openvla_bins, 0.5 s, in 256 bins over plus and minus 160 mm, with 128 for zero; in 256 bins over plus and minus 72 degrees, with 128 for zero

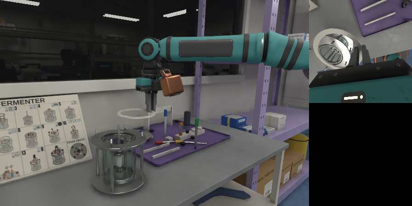R -14 22 821, -2 98 20, 83 -10 55, 10. Base. Camera 1212, 2 -98 -19

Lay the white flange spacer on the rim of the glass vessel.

98 159 86 128 129 128 0 128 128 128
